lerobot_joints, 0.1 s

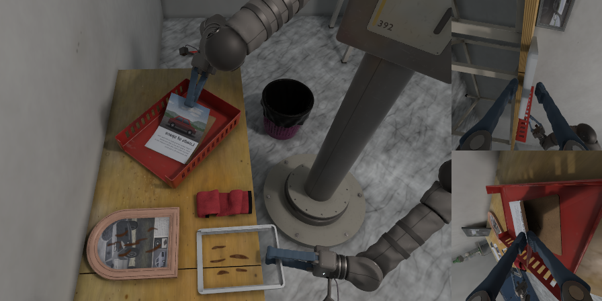R joints 76 11 134 121 95 138 64, 339 -497 83, 74 9 -66, -66 -8 -75, 1. L joints 31 9 -44 37 -52 61 -53, 609 -25 9, 40 -92 -6, 2 -6 100, 40. Camera 889 -7 901, -47 -29 -83, -55 84 1
{"right_j1.pos": 76.2, "right_j2.pos": 11.0, "right_j3.pos": 134.0, "right_j4.pos": 120.5, "right_j5.pos": 94.6, "right_j6.pos": 138.2, "right_j7.pos": 63.6, "right_grip.pos": 1, "left_j1.pos": 31.1, "left_j2.pos": 9.4, "left_j3.pos": -44.3, "left_j4.pos": 37.5, "left_j5.pos": -52.3, "left_j6.pos": 60.8, "left_j7.pos": -53.3, "left_grip.pos": 32}

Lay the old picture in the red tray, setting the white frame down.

{"right_j1.pos": 71.4, "right_j2.pos": 8.6, "right_j3.pos": 133.9, "right_j4.pos": 117.8, "right_j5.pos": 102.1, "right_j6.pos": 131.3, "right_j7.pos": 71.2, "right_grip.pos": 0, "left_j1.pos": 31.1, "left_j2.pos": 9.4, "left_j3.pos": -44.3, "left_j4.pos": 37.5, "left_j5.pos": -52.3, "left_j6.pos": 60.8, "left_j7.pos": -53.3, "left_grip.pos": 32}
